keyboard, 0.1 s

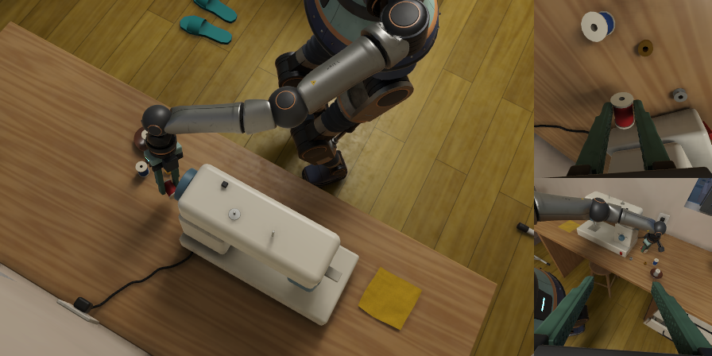R 12 862 918, -7 59 -80, -100 -3 6, 80. L -176 1260 436, 1 94 -33, 80 19 57, 28. Camera 2090, 5 94 34, 100 -6 0

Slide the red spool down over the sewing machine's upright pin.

L> r16 q1 j1 x28
